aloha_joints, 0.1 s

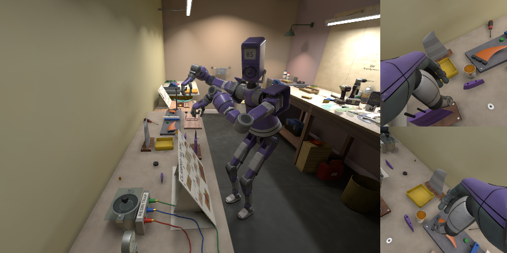R joints 155 86 -101 116 -85 78 -145, 439 -332 348, -1 20 -98, 100 1 -1, 29, tips 15 25 125, 24 69 126, 7 69 125, -10 41 66. L joints 97 14 -60 110 53 -91 60, 465 -102 249, -10 -19 -98, -91 42 1, 28, tips 15 -25 124, 24 -68 125, 6 -68 125, -10 -40 66. Torso joints 439. Base. Camera 1041 918 698, -41 -81 -42, -89 45 1
[1.693, 0.247, -1.047, 1.918, 0.930, -1.591, 1.056, 0.29, 0.015, -0.025, 0.124, 0.024, -0.068, 0.125, 0.006, -0.068, 0.125, -0.010, -0.040, 0.066, 2.700, 1.506, -1.757, 2.021, -1.485, 1.362, -2.529, 0.30, 0.015, 0.025, 0.125, 0.024, 0.069, 0.126, 0.007, 0.069, 0.125, -0.010, 0.041, 0.066, 0.439, 0.000, 0.000, 0.000]

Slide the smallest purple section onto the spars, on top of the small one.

[1.671, 0.146, -1.103, 1.763, 0.870, -1.476, 1.007, 0.29, 0.015, -0.025, 0.124, 0.024, -0.068, 0.125, 0.006, -0.068, 0.125, -0.010, -0.040, 0.066, 2.702, 1.504, -1.756, 2.022, -1.486, 1.364, -2.526, 0.30, 0.015, 0.024, 0.125, 0.024, 0.069, 0.126, 0.007, 0.069, 0.125, -0.010, 0.041, 0.066, 0.438, 0.000, 0.000, 0.000]
